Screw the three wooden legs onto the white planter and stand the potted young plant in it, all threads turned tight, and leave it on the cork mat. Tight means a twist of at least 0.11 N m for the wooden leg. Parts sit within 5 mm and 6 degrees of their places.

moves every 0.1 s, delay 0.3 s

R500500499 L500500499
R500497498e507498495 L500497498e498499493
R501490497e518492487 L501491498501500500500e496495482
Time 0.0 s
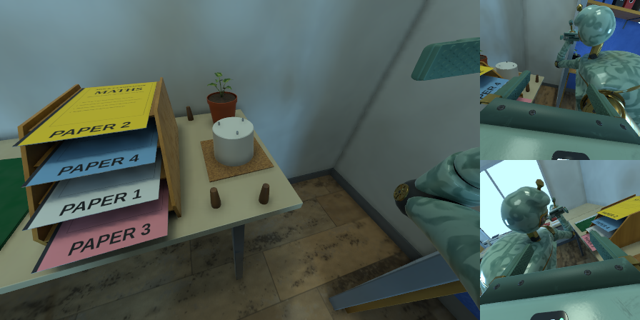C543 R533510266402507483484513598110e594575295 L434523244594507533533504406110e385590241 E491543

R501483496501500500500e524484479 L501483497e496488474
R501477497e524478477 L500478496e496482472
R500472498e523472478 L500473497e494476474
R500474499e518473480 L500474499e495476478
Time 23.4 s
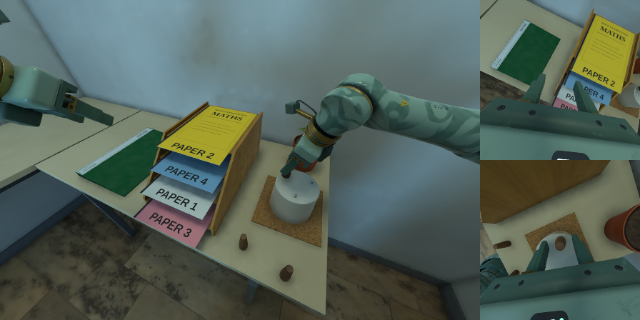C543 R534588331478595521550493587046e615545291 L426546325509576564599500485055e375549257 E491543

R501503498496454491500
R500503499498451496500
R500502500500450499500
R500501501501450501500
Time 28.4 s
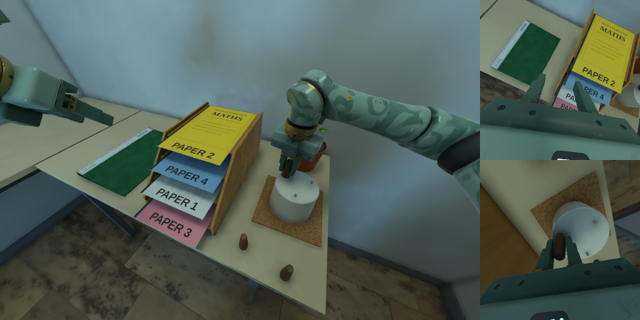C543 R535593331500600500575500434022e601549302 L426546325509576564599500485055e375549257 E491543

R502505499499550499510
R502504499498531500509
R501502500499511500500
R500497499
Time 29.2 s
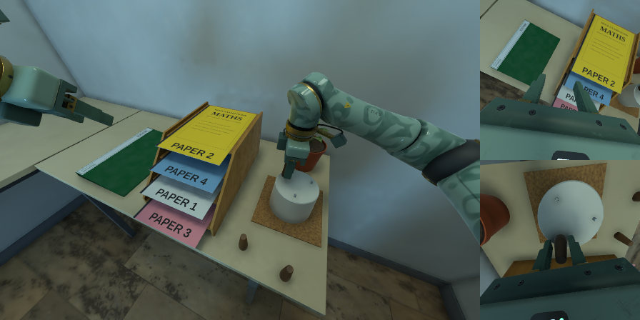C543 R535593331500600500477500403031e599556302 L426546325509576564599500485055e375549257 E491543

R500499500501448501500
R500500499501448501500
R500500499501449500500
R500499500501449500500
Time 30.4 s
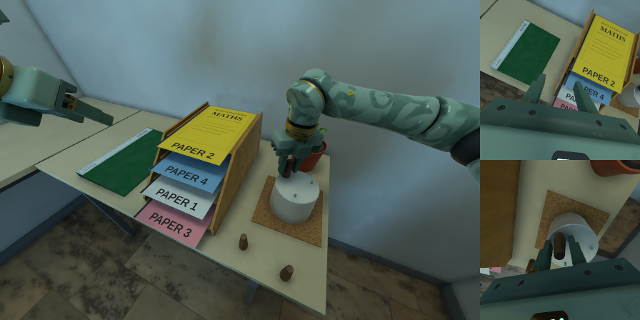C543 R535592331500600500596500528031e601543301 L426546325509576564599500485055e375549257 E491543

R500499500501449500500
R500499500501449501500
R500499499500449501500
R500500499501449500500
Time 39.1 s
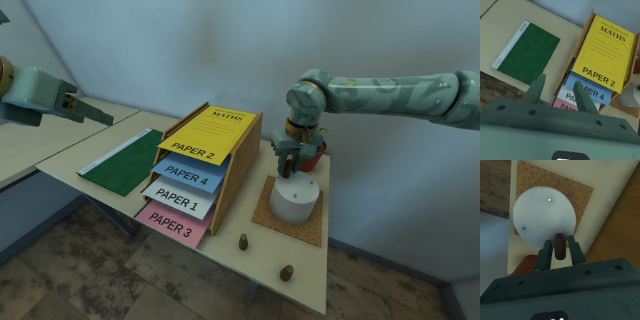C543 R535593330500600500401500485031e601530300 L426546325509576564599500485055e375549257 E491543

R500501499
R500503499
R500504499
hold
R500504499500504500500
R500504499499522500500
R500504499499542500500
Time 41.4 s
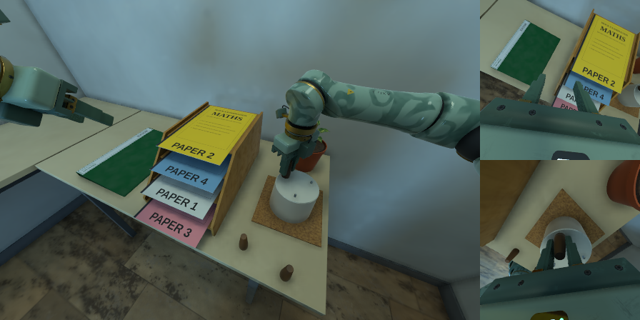C543 R535593331500600501589499546022e601541301 L426546325509576564599500485055e375549257 E491543

R501505499498553501500
R501504499499553500500
R502504499499553500500
R502504499499553500500
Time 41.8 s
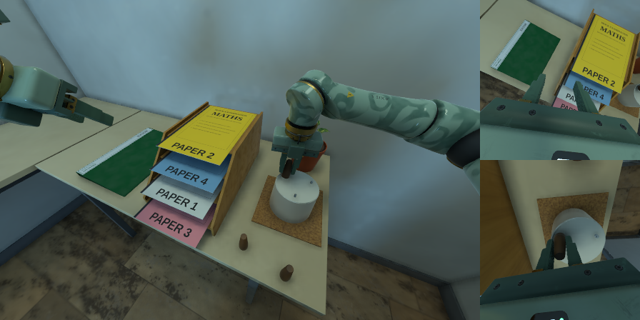C543 R535593331500600500595500468022e601545302 L426546325509576564599500485055e375549257 E491543

R502504499498553500500
R501505499498553500500
R501505499498553499500
R502504499498549499510
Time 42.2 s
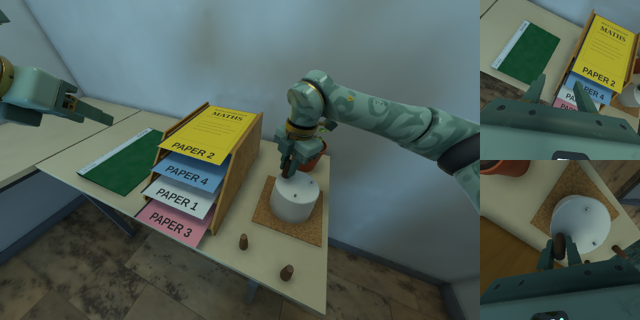C543 R535593331500600501543501410022e601549302 L426546325509576564599500485055e375549257 E491543

R502504499498531500509
R502504499498512500500
hold
hold
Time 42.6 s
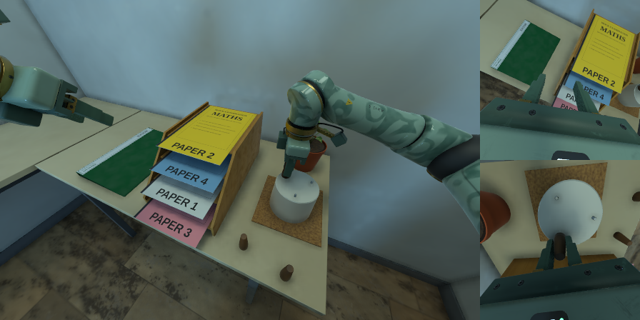C543 R535593331500600501473501404022e600554302 L426546325509576564599500485055e375549257 E491543

hold
R501501499500497500500
R499496499500478500500
R499495499500458500500
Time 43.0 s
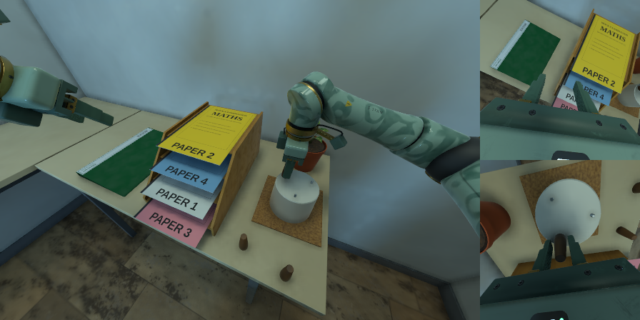C543 R535594331500600500468500405031e600555302 L426546325509576564599500485055e375549257 E491543

R500497500501450500500
R500498500501448500500
R500498499501447500500
R500499499501448501500
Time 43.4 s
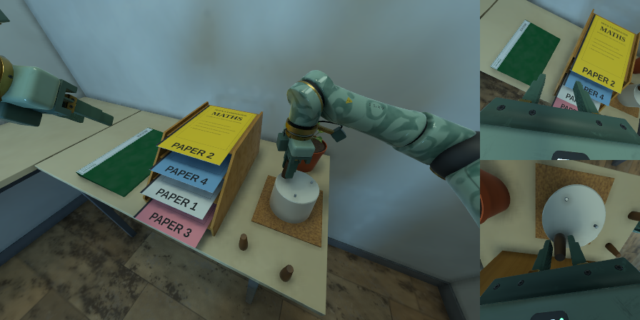C543 R535593331500600500510500401031e600552302 L426546325509576564599500485055e375549257 E491543

R500500499500448501500
R500500500500448500500
R500499500501448500500
R500499499501448501500
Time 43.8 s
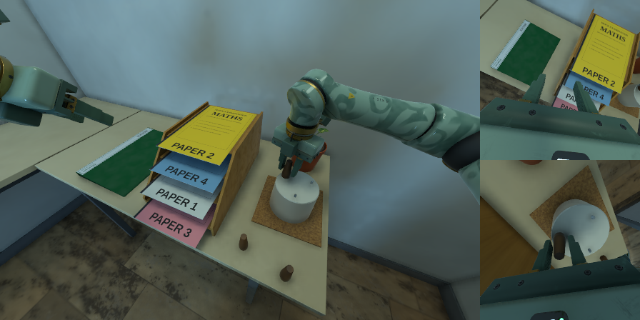C543 R535593331500600500579500438031e601547301 L426546325509576564599500485055e375549257 E491543

R500499499501448501500
R500499500501448500500
R500499500501448500500
R500500499501448501500
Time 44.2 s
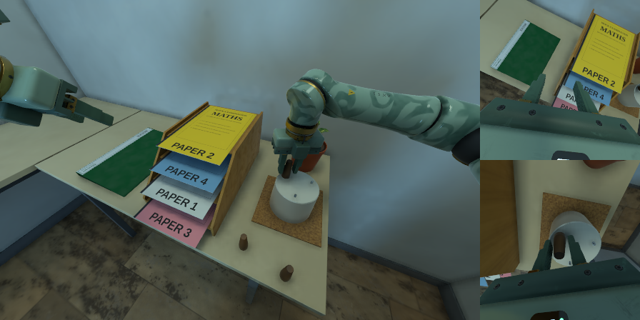C543 R535592331500600500599500514031e601543301 L426546325509576564599500485055e375549257 E491543

R500500499501448501500
R500499500501448500500
R500499500501448500500
R500499500501448500500
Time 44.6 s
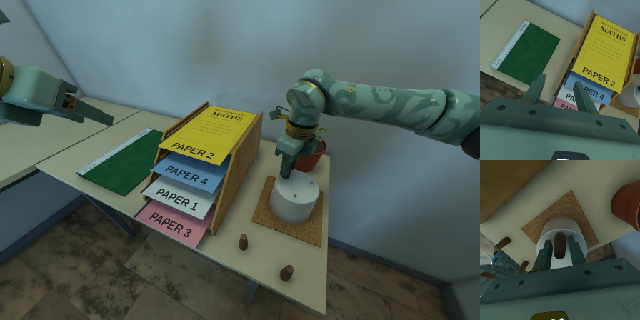C543 R535593331500600500560500580031e602539301 L426546325509576564599500485055e375549257 E491543

R500500499501448500500
R500499499501448501500
R500500499500448500500
R500499500501447500500
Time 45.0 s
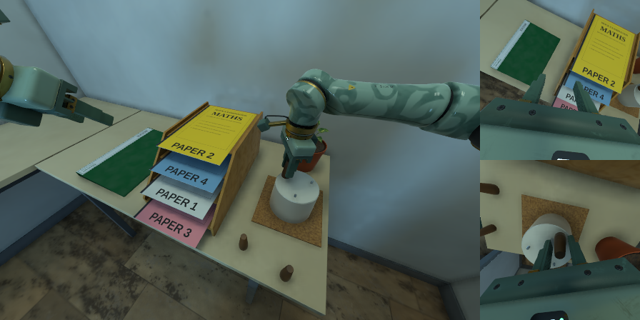C543 R535592331500600500484500599031e601535300 L426546325509576564599500485055e375549257 E491543

R500499499501447500500
R500499499501447500500
R500500499500447500500
R500500500500452500500
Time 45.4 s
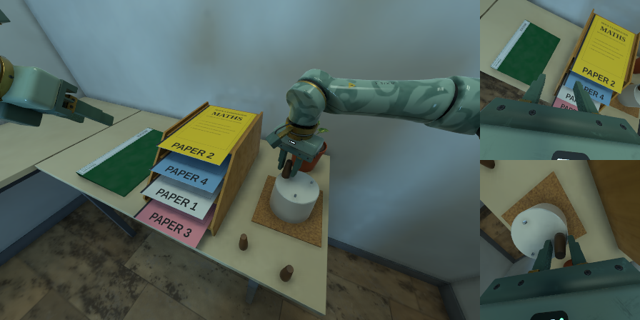C543 R535592331500600500418500558031e601532300 L426546325509576564599500485055e375549257 E491543

R500499500500471500500
R500499500501490500500
hold
R500500499500500500500
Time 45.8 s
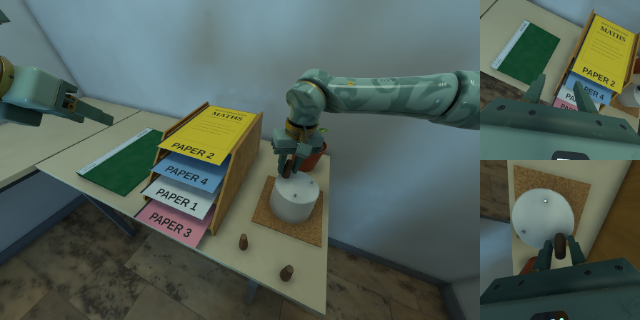C543 R535593331500600500401500489031e601530300 L426546325509576564599500485055e375549257 E491543

hold
R500499499500500500469
hold
hold
R500500500
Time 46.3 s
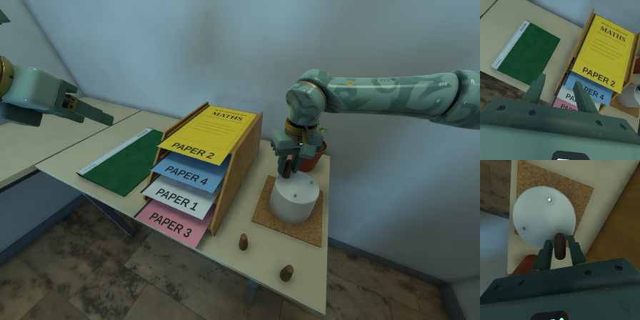C543 R535592330500600500401500484029e601529300 L426546325509576564599500485055e375549257 E491543

R500502500
R500504499
hold
hold
R500505499500504500500
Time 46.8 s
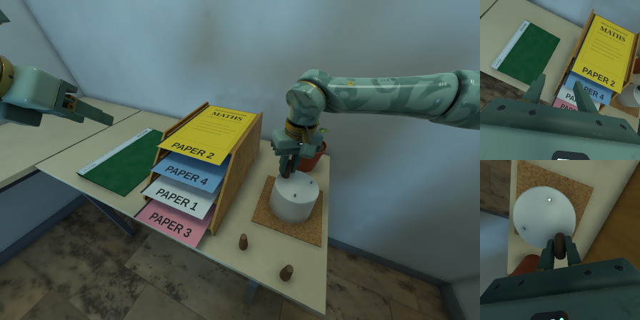C543 R535593331500600500401500484021e601530300 L426546325509576564599500485055e375549257 E491543

R501504499499522500500
R501504499499542500500
R501504499499551500500
R501504499498553500500
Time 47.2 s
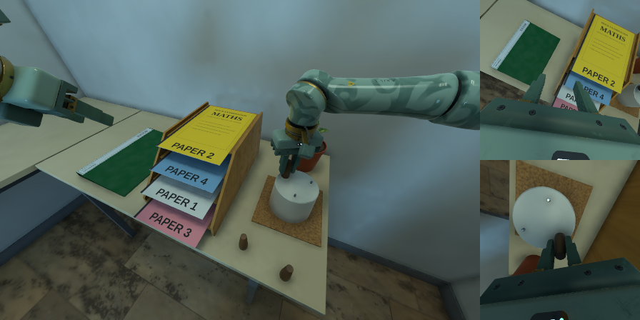C543 R535593331500600501400500491021e601530300 L426546325509576564599500485055e375549257 E491543

R501504499498553500500
R501504499499553500500
R501504499498553500500
R501504499498553500500
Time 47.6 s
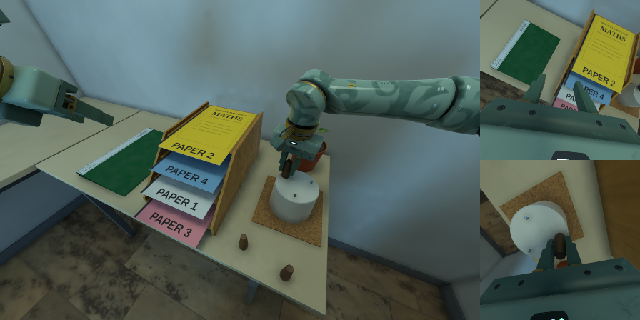C543 R535593331500600500421499562021e601532300 L426546325509576564599500485055e375549257 E491543

R502504499498554499500
R502504499498553499500
R502505499498553500500
R502505498498554500500
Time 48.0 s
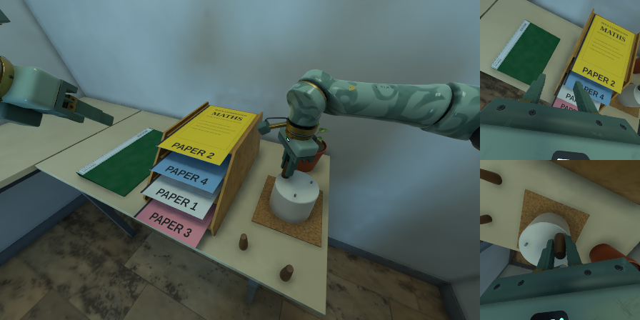C543 R535593331499600501489499599021e602535300 L426546325509576564599500485055e375549257 E491543

R502505498497553500500
R502504498497553500500
R502504498497554500500
R501505498498553500500
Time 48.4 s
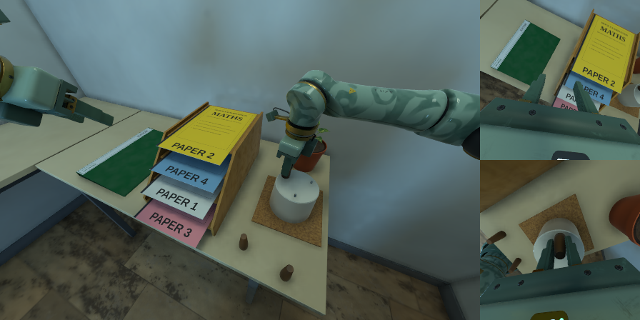C543 R535593331500600502564499577021e602539301 L426546325509576564599500485055e375549257 E491543

R501505498498553500500
R501505498498553500500
R502505498498553500500
R502505498498553500500
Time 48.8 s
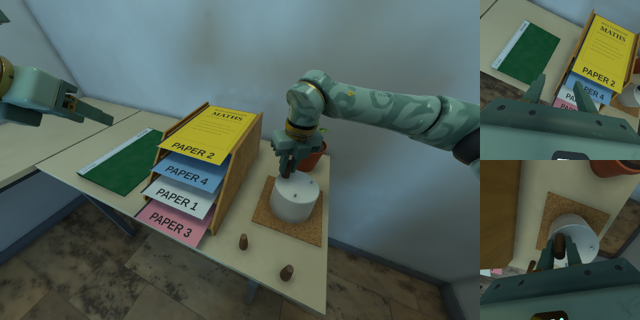C543 R535593331500600501600500508022e601542301 L426546325509576564599500485055e375549257 E491543

R501505499498553500500
R501504499498553500500
R501505499499553500500
R501504499499553500500
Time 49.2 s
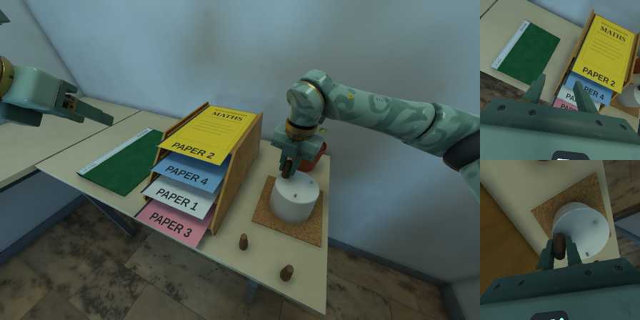C543 R535593331500600501575500434022e601547302 L426546325509576564599500485055e375549257 E491543

R501505499498553500500
R501505499498550500510
R501504499498531499500
R501504499499511500500
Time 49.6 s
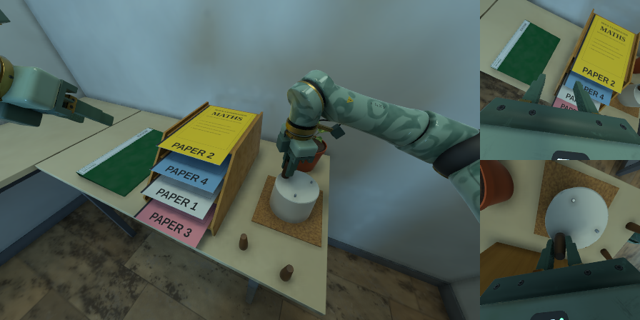C543 R535593331499600501496501400022e600553302 L426546325509576564599500485055e375549257 E491543

R501499499
R501495499500496500500
R500495500500477500500
R499498500500457500500
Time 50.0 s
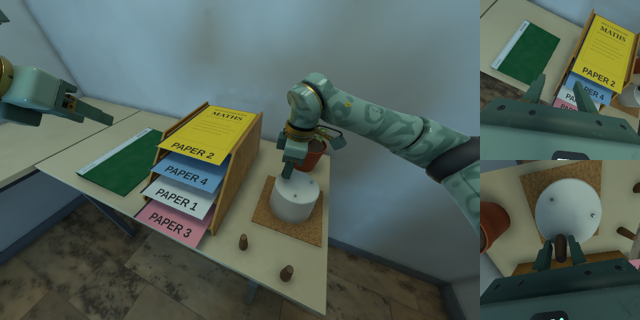C543 R535594330500600500468500405032e600555301 L426546325509576564599500485055e375549257 E491543

R500499499501448500500
R500499499501447500500
R500499499501447500500
R500499499500447500500
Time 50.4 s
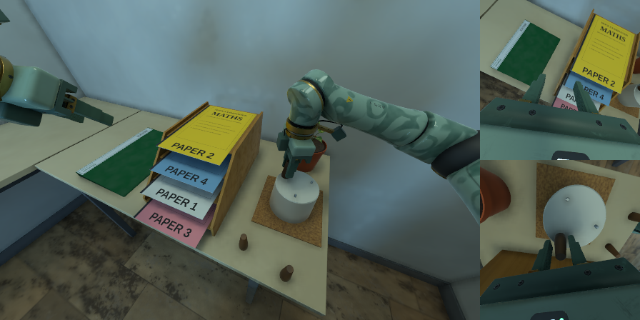C543 R535593331500600500511500401032e600552302 L426546325509576564599500485055e375549257 E491543

R500499499500447501500
R500499500501447501500
R500499500501447500500
R500499499501447500500
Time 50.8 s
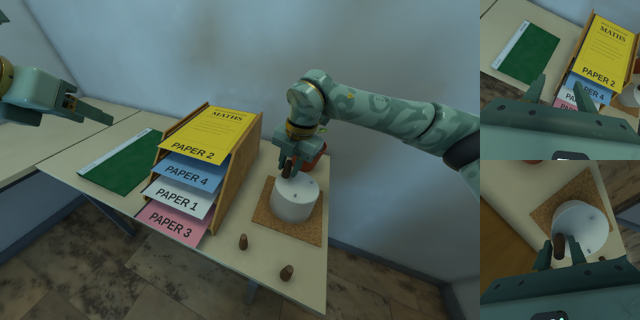C543 R535592331500600500580500440032e601546301 L426546325509576564599500485055e375549257 E491543

R500500499501447501500
R500500499501447501500
R500499500501447500500
R500499500501447500500
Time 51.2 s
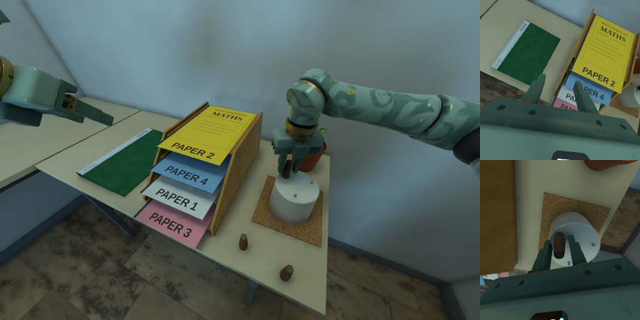C543 R535592330500600500598500517032e601542301 L426546325509576564599500485055e375549257 E491543

R500500499501447500500
R500499499501447501500
R500499499500447501500
R500499500501447500500
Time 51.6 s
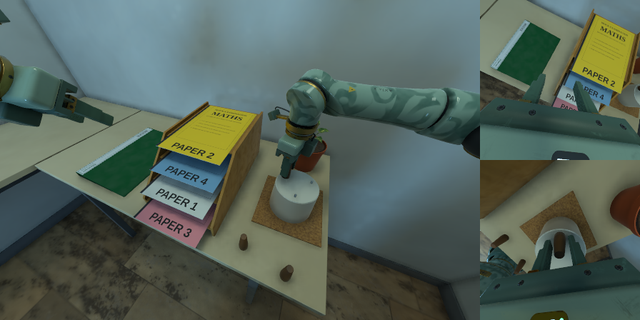C543 R535592331500600500555500583032e602538301 L426546325509576564599500485055e375549257 E491543

R500500500501447500500
R500500499501447500500
R500499500501447500500
R500499499501446500500
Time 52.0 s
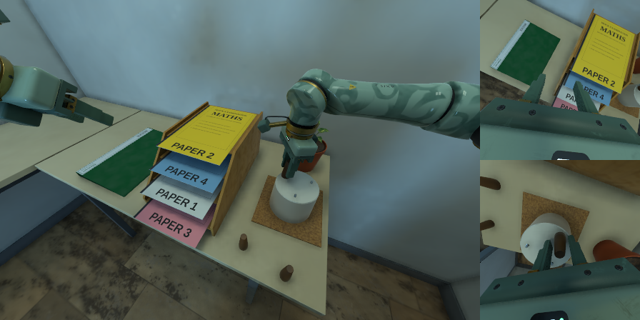C543 R535592331500600500478500597032e602535300 L426546325509576564599500485055e375549257 E491543

R500499499501446500500
R500499499500447500500
R500500500500447500500
R499500500501450501500
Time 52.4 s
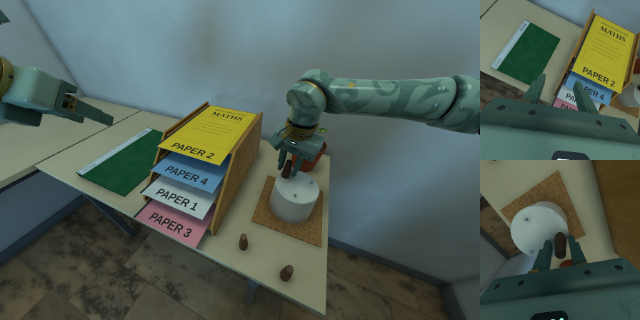C543 R535592331500600500414500550032e601532300 L426546325509576564599500485055e375549257 E491543

R500499499501470501500
R500499499500490500500
hold
R500500500
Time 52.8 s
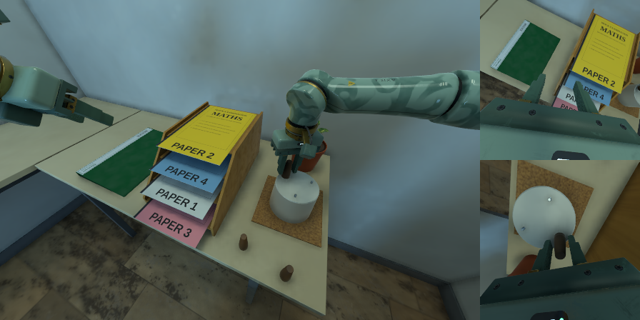C543 R535593331499600500402499479032e601529300 L426546325509576564599500485055e375549257 E491543

R501499500500500500468
hold
hold
R500500499
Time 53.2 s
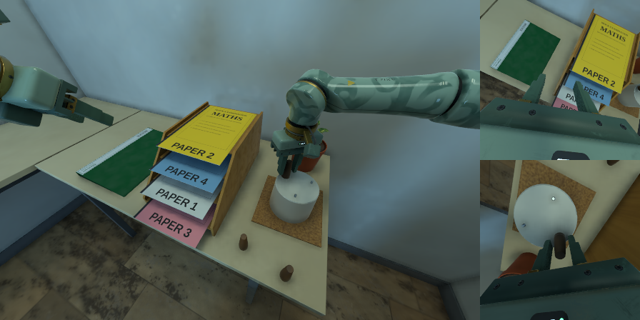C543 R535593331500600500403500475032e601529300 L426546325509576564599500485055e375549257 E491543

R500503499
R500505499
R500506499
hold
R500506499500504500500
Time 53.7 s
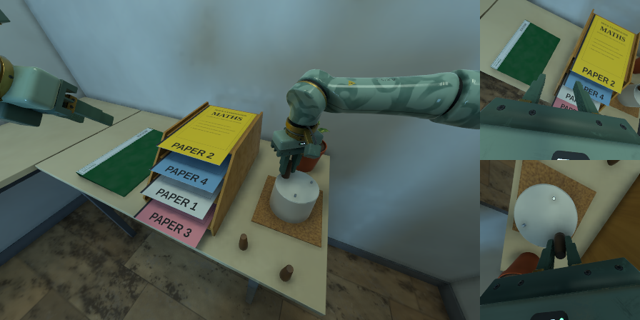C543 R535593331500600500403499475021e601529300 L426546325509576564599500485055e375549257 E491543

R500506499500523500500
R500506499499544499500
R500506499498553500500
R500506499498554500500
R500505499498555500500
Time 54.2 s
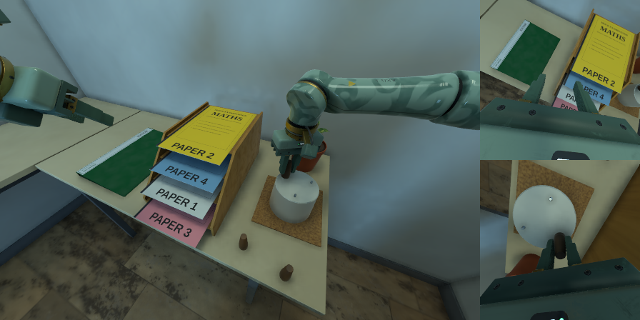C543 R535593331499600501401500489021e601530300 L426546325509576564599500485055e375549257 E491543

R501505499498556500500
R501506499498555500500
R501506499498555499500
R501506499498555499500
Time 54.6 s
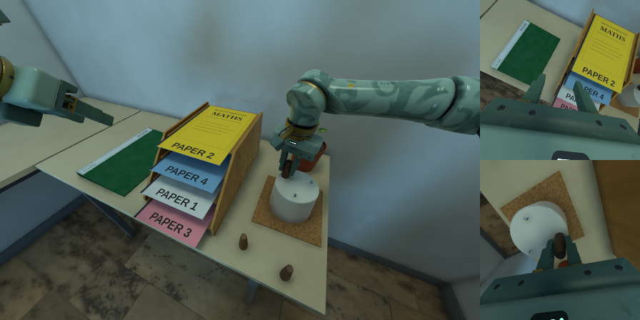C543 R535593331500600501424499565022e601533300 L426546325509576564599500485055e375549257 E491543

R501506499498554500500
R501506499498555500500
R501506499497555500500
R501506499497555500500
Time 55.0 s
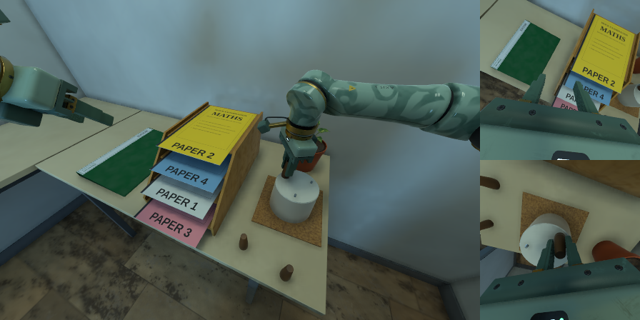C543 R535593331500600501506499600022e602537301 L426546325509576564599500485055e375549257 E491543

R501506499498555500500
R501506499498555500500
R501506499498555500500
R501506499498555500500
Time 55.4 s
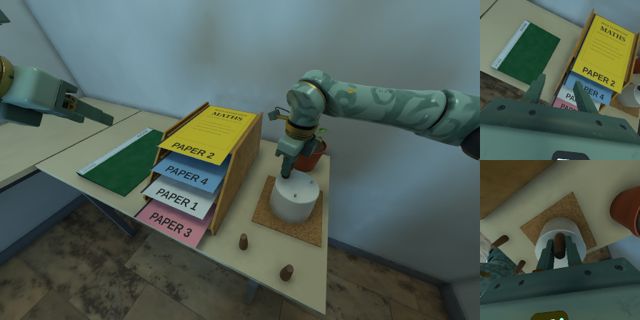C543 R535593331500600501571499570022e602539301 L426546325509576564599500485055e375549257 E491543

R501506499498556501500
R501507499498556501500
R501507499499553500500
R501506499499538500500
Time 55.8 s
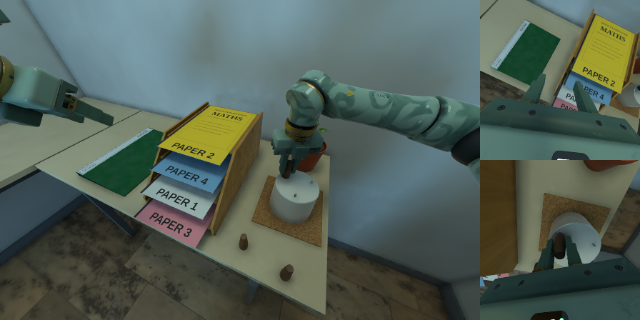C543 R535593331500600501600500496022e601543302 L426546325509576564599500485055e375549257 E491543

R501506499499524500500
R501506499499518500500
R501506499499516500500
R501507499499516500500
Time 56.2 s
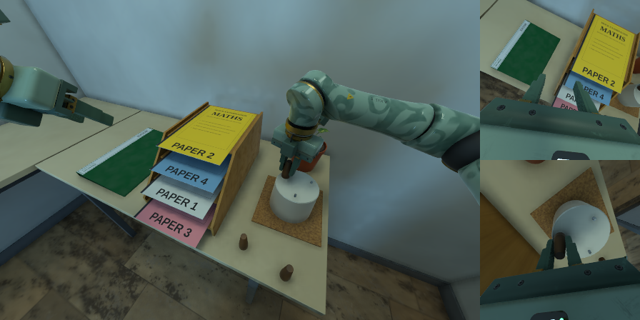C543 R535593331500600501572501431022e601547302 L426546325509576564599500485055e375549257 E491543

R501507499499516500500
R501506499499516500500
R501506499499516500500
R501507499499517500500
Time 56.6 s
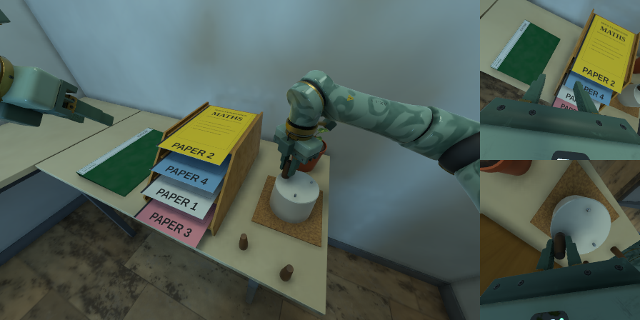C543 R535593331500600501552501415022e601549302 L426546325509576564599500485055e375549257 E491543

R501507499499517500500
R501506499498517499500
R501506499498516499500
R501507499499512500500
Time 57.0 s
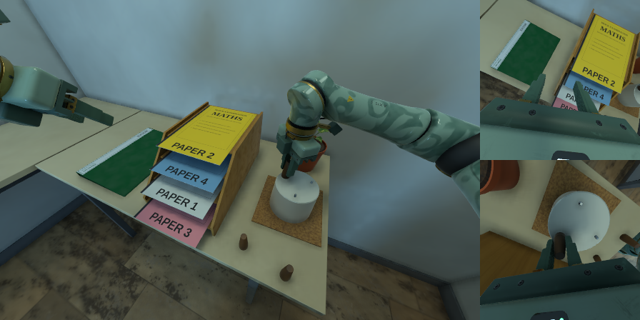C543 R535593331499600501530501405022e601550302 L426546325509576564599500485055e375549257 E491543

R500500500500496500500
hold
hold
hold
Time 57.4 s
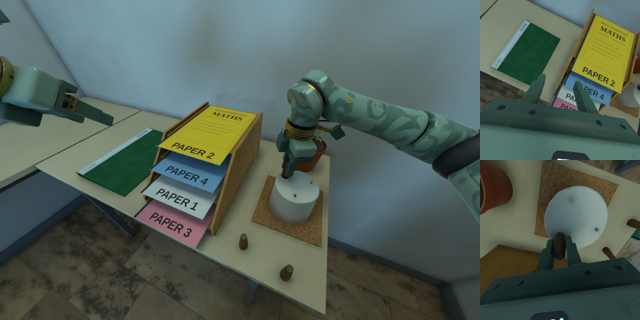C543 R535593331500600501510501400022e601552302 L426546325509576564599500485055e375549257 E491543

hold
R500501499500503500500
R500503499500509500500
R501504500500512500500
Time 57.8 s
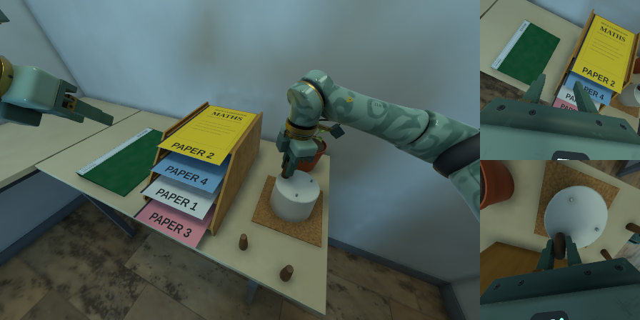C543 R535593331500600501516501401022e600551302 L426546325509576564599500485055e375549257 E491543

R501505500500508500500
hold
hold
R500499500500501500518
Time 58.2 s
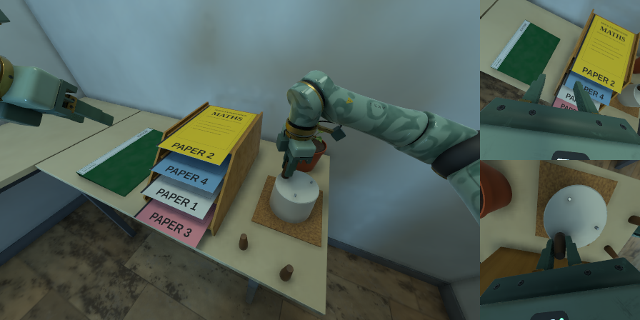C543 R535593331500600501505501400022e600552302 L426546325509576564599500485055e375549257 E491543

hold
R500499500500501500500
R500499499500501500500
hold
R500499500
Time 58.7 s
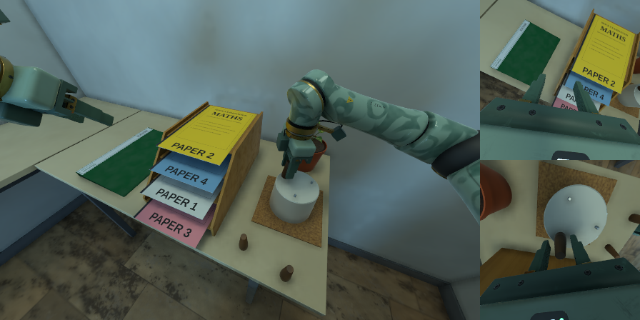C543 R535593331500600501504501400040e600552301 L426546325509576564599500485055e375549257 E491543

hold
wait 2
R500494499 L506504497500502501500
R500487499 L514509494499506501500
R501475500501498500500 L526516490498511502500
